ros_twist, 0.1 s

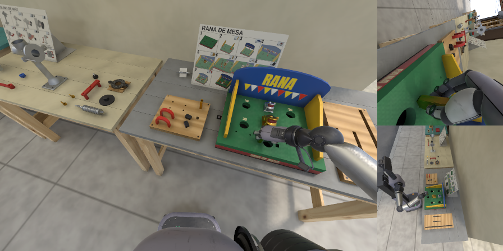R 427 -274 30, 45 -11 -89, 29 96 3, 7, tips 12 29 104, 20 49 106, 5 50 105, -8 37 47. Base. Camera 122 0 528, 58 2 -82, 3 -100 0

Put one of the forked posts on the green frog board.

twist: {linear: {x: 0.008, y: -0.009, z: -0.005}, angular: {x: 0.00, y: 0.00, z: 0.00}}
gripper: {position: 0.000}
thumb: {thumb_x: 0.000, thumb_y: 0.000, thumb_z: 0.000}
index: {index_x: 0.000, index_y: 0.000, index_z: 0.000}
middle: {middle_x: 0.000, middle_y: 0.000, middle_z: 0.000}
ring: {ring_x: 0.000, ring_y: 0.000, ring_z: 0.000}
cmd_vel: {linear: {x: 0.000, y: 0.000}, angular: {z: 0.00}}
